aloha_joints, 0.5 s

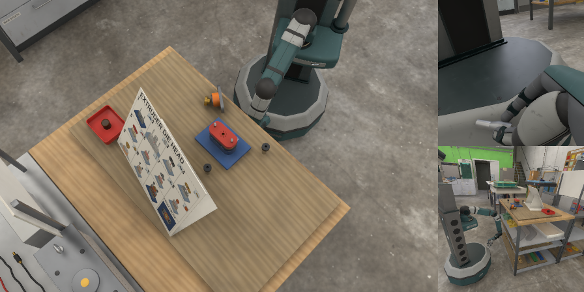R joints 15 99 73 65 -119, 260 -90 273, -64 -38 -67, -51 86 0, 3, tips 16 33 124, 17 56 125, 7 44 66. Torso joints 356. Base. Camera 1273 -66 2137, -38 -9 -92, -27 96 1
[0.254, 1.730, 1.282, 1.138, -2.071, 0.03, 0.016, 0.033, 0.124, 0.017, 0.056, 0.125, 0.007, 0.044, 0.066, 0.356, 0.000, 0.000, 0.000]

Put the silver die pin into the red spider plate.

[0.230, 1.777, 1.180, 1.233, -2.023, 0.00, 0.016, 0.038, 0.122, 0.017, 0.051, 0.123, 0.007, 0.045, 0.065, 0.356, 0.000, 0.000, 0.000]
